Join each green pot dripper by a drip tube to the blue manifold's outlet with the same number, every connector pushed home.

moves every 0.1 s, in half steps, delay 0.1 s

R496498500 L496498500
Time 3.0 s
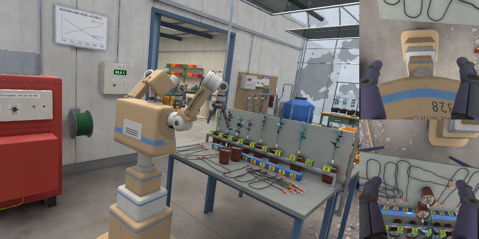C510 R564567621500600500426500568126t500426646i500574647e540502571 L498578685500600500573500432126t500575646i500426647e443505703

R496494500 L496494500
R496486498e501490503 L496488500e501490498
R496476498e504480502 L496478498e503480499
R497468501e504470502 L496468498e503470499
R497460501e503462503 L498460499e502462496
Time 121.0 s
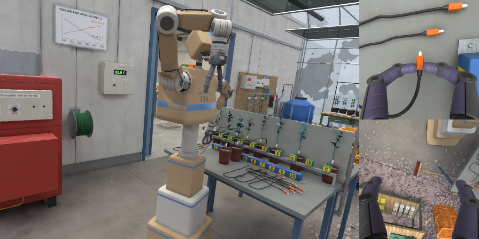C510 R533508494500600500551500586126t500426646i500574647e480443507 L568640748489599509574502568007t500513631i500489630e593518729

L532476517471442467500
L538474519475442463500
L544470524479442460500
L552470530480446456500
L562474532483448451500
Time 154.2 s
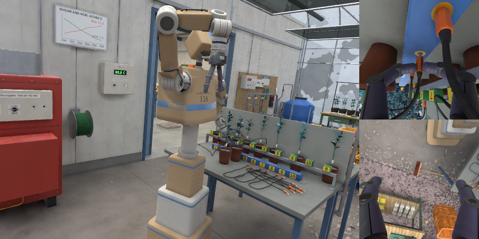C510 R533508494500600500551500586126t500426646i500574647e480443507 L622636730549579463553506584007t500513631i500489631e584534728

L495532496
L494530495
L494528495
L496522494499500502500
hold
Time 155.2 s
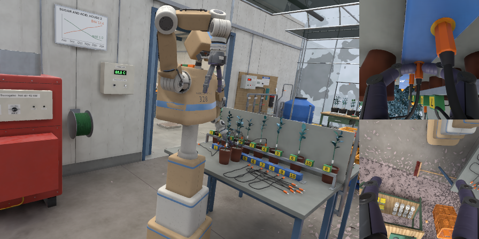C510 R533508493500600500551500586126t500426646i500574647e480443507 L622640730549579464554506584007t500512630i500489631e581539726

L498492499t500504499i500496500
L498488499t500506500i500493500
L499484497t500505500i500494499
L499482497t500502500i500497499
L498484499
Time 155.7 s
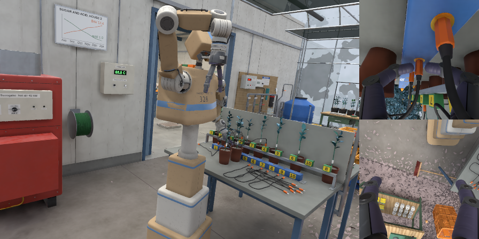C510 R533508494500600500551500586126t500426646i500574647e480443507 L622639730548579463553507584018t500518630i500483631e582536727

Lt500499500
hold
L498496499
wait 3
Lt500496500i500505500
L499496497
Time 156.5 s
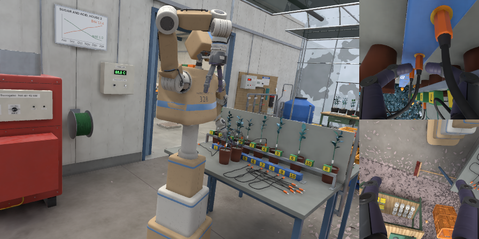C510 R533508494500600500551500586126t500426646i500574647e480443507 L622637730548579463553507584018t500517630i500482631e583535728

Lt500496500i500505500
Lt500497500i500505500
L498498499t500502500i500505500
Lt500495496i500511493
Lt500487491i500521484
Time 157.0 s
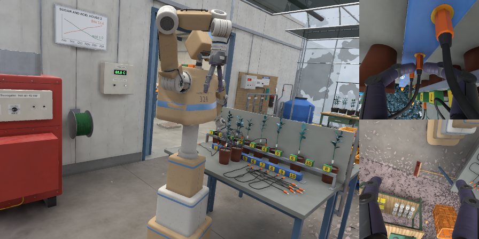C510 R533508494500600500551500586126t500426646i500574647e480443507 L622637730548579463553507584009t500514630i500488631e584534728

Lt500480485i500528475
Lt500480485i500529475
L498496499t500480486i500529477
L498498499t500479485i500531474
L499506497t500478483i500532472
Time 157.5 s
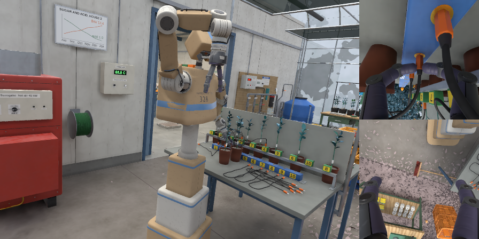C510 R533508494500600500551500586126t500426646i500574647e480443507 L622637730548579463553507584007t500513629i500489630e584534728

L497514497t500480485i500530475
L497522497t500479484i500532472
L497524497
L497518497
hold
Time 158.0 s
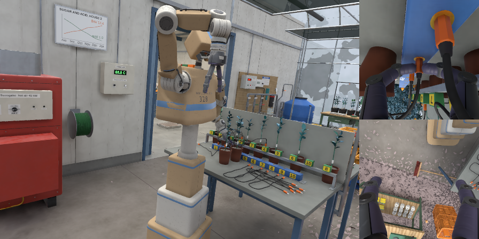C510 R532508493500600500551500586126t500426646i500574647e480443507 L622639730549579463554506584007t500512628i500488630e582538727

hold
hold
hold
L497504497t500483489i500527481
L496490500t500494497i500511495
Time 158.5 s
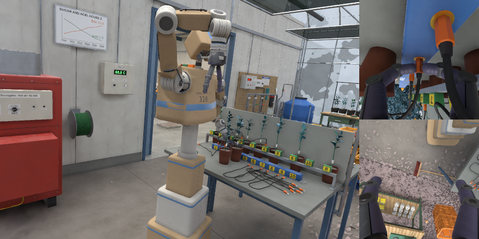C510 R532508493500600500551500586126t500426646i500574647e480443507 L622638730549579463553506584007t500512629i500489630e582538727

L491482505t500501499i500499500
L484474512t500503499i500497500
L472464518t500506499i500495499
L460456521t500507501i500492499
L454434514506506507500t500505501i500493500
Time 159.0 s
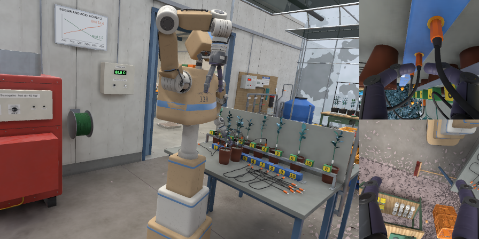C510 R533508494500600500551500586126t500426646i500574647e480443507 L618633733548580463553506584014t500517628i500486630e583532729

L449412506512510516500
L443416490521516527500t500501501
L434430475530520535500
L414456488531518538500
L396486512531516538500
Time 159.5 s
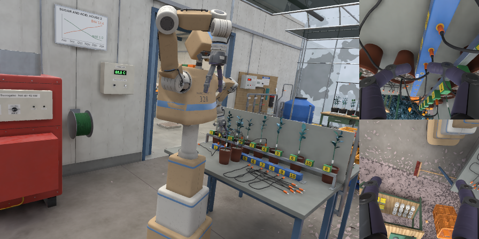C510 R533508494500600500551500586126t500426646i500574647e480443507 L602614733526594476562503579024t500520630i500480631e599506727

L394506540532514536500
L398508562535514540500
L409502575538516541500
L421498583543518541500
L431504590545520537500
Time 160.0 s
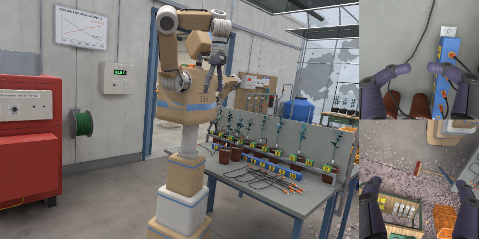C510 R533508494500600500551500586126t500426646i500574647e480443507 L575615748490599507571502570024t500520630i500480631e605499723

L438514595545522536500
L453542591548526535500
L473570575549530533500
L487576549543526526500
L494572524535522520500
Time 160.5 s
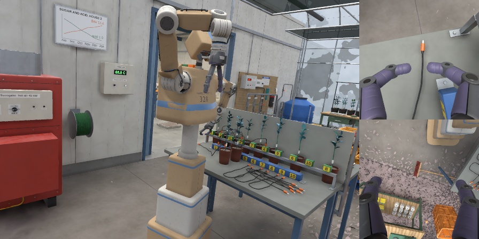C510 R533508494500600500551500586126t500426646i500574647e480443507 L562627772469581550585500553024t500520630i500480631e597512728

L496546505521514512500
hold
hold
hold
L492512512505506502500
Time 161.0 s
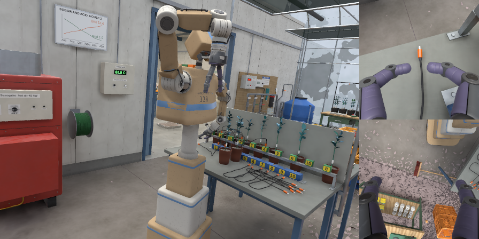C510 R533508494500600500552500586126t500426646i500574647e480443507 L562634774468571562589501546024t500520630i500480631e589528728

L487526525513512506500
L481538533515514505500
L479542532515516505500
L480542530515516505500
L484540526514514504500
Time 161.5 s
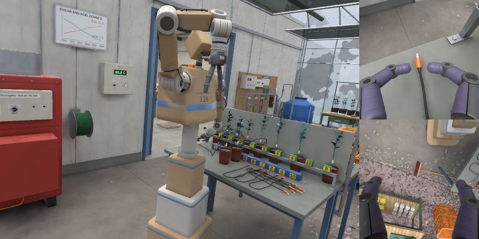C510 R533508494500600500551500586126t500426646i500574647e480443507 L558643782472562573593501535024t500520630i500480631e582541725

L491536516508508501500
L494532508
L497524503
L498516499501502498500
L498508499
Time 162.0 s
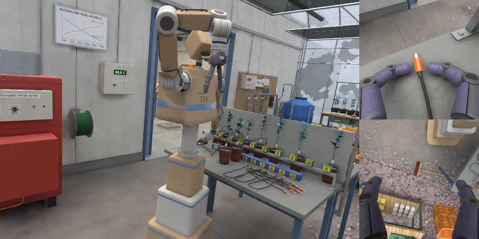C510 R533508494500600500551500586126t500426646i500574647e480443507 L557652785474558577595500531024t500520630i500480631e575557715

L499502497501500498500
hold
hold
Lt500495500i500505500
hold
Lt500495500
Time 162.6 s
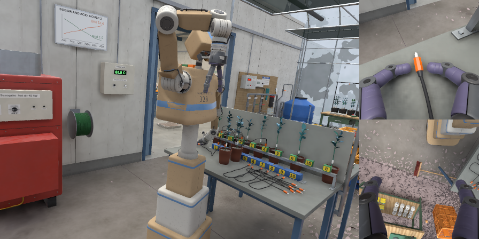C510 R533508494500600500551500586126t500426646i500574647e480443507 L557653785475557578595499531023t500520630i500480630e574558713

L498500499t500497500i500505500
Li500505500
Lt500498500
Lt500497500i500505500
Lt500498498i500506497
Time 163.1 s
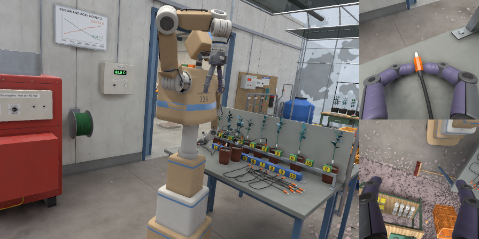C510 R533508494500600500551500586126t500426646i500574647e480443507 L557653785475558578595499531011t500514630i500487630e574558713

Lt500489492i500519487
Lt500482486i500529476
Lt500482487i500529475
L500492500
L499482502t500481486i500531473
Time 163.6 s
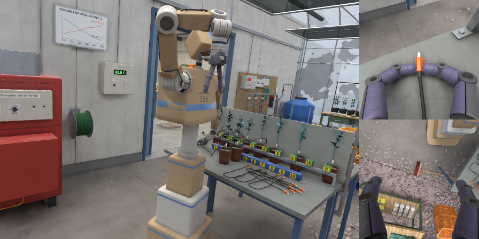C510 R533508494500600500551500586126t500426646i500574647e480443507 L557653785475558578595499531008t500512628i500488630e574558713

L497470507t500483488i500529475
L496464509t500486490i500526480
L496474505t500489493i500521485
Lt500492496i500516489
Lt500493496i500515490
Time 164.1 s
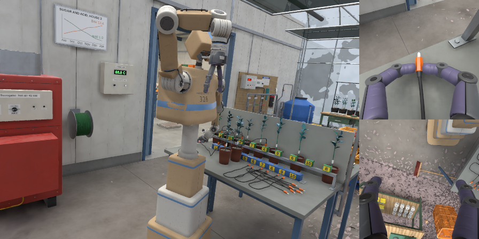C510 R533508494500600500551500586126t500426646i500574647e480443507 L556647787475558578595499531007t500512628i500488630e576551720

hold
L498494499498498499500
L501472498489492495500
L504446495475484491500
L509432491463470484500t500492495i500517488
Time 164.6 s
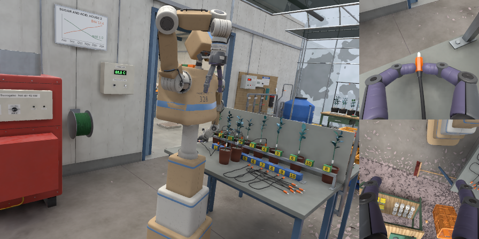C510 R533508494500600500551500586126t500426646i500574647e480443507 L556645786474561575594499533007t500513628i500488630e578546723

L514430484457458479500t500489494i500520485
L519438482458450477500t500487492i500523482
L523446484463442475500t500485490i500526479
L524452486470438474500t500483488i500528475
L523456488475438473500t500481487i500530472
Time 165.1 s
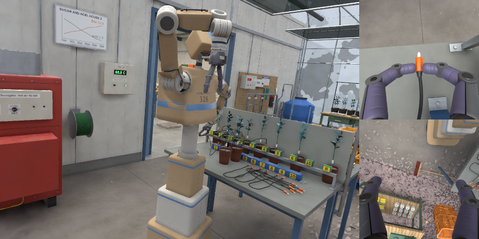C510 R533508494500600500551500586126t500426646i500574647e480443507 L561629782467587538574498567007t500512628i500488630e590518731

L521458492478440470500e497488503
L518460495480440467500t500479486i500533471e479506508
L518460499484440462500e458514516
L515460505489440462500e436520520
L515458515493440462500e420522521
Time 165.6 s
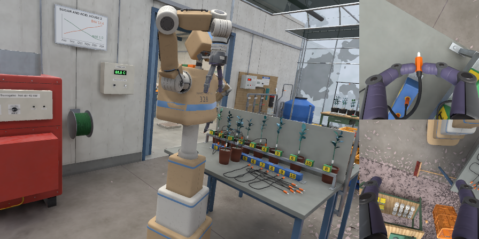C510 R533508494500600500551500586126t500426646i500574647e480443507 L567619780483598506526499597007t500512629i500488631e588515732

L517456521496440459500i500533469e414518521
L518456532501440459500e415508514
L521458540505438459500e428506509
L529470548513440457500e466504502
L538488543517444457500e512506497
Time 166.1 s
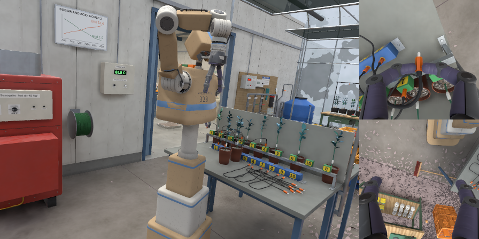C510 R533508494500600500552500586126t500426646i500574647e480443507 L573609788516599505470500595007t500512629i500488631e569518736

L545504546523446458500e541512492
L548514545529452460500t500481486i500532470e551516488
L539514540530460467500
L528510530527472475500t500479485i500533468
L513506515515484485500
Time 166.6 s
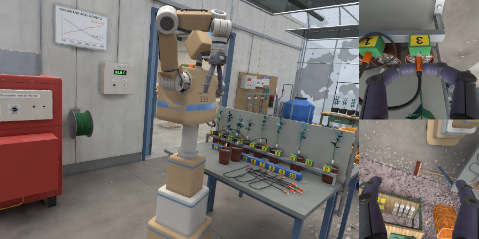C510 R533508494500600500551500586126t500426646i500574647e480443507 L585610801540583539430501571007t500512629i500488631e577521734

hold
L498498499t500482488i500530473
Lt500486491i500527478
Lt500489494i500522483
Lt500491495i500519486
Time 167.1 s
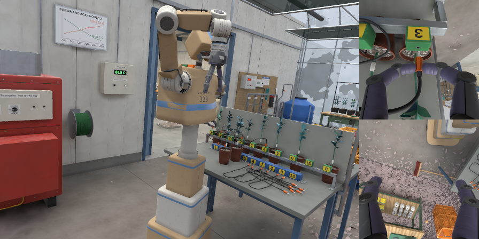C510 R533508494500600500551500586126t500426646i500574647e480443507 L587611804542577547425501566007t500512629i500488631e579522734

hold
Lt500489493i500519488
hold
hold
hold
